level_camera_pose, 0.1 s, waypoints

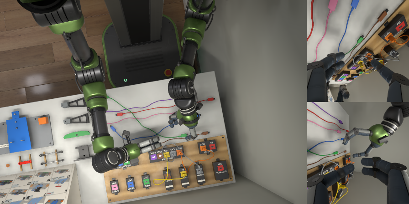R 28 1252 -59, 91 25 31, 22 -97 13, 14, tips 0 -16 129, 12 15 131, -12 15 130. L 117 1304 -17, -14 88 -46, 66 -26 -71, 62, tips 0 40 144, 12 -39 146, -12 -40 146. Base. Camera 1401, 0 100 8, 100 0 0
R507813235591525531522403513014t500500500i500500500m500500500 L529826246486588454566474429062t500500500i500500500m500500500 B500500500

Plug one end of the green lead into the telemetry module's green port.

R506811235591525531522403513014t500499500i500501500 L530829247486594469554481418090t500515501i500486500m500487500 B500501500
